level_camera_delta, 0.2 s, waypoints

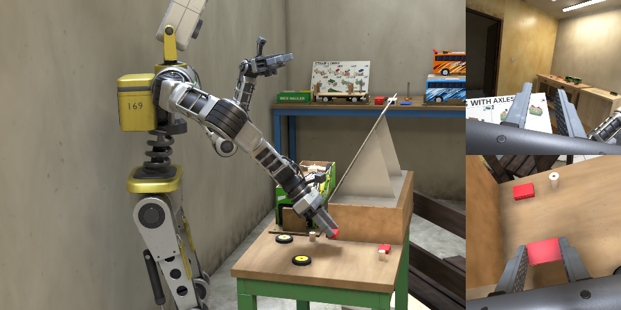R 249 605 1704, 62 76 -22, -34 1 -94, 41. L 166 160 2153, 54 -22 -81, -82 7 -57, 31. Base. Camera 665, -1 22 98, 100 4 0

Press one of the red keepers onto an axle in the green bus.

R482449523499496492490 L500500500 B500500500
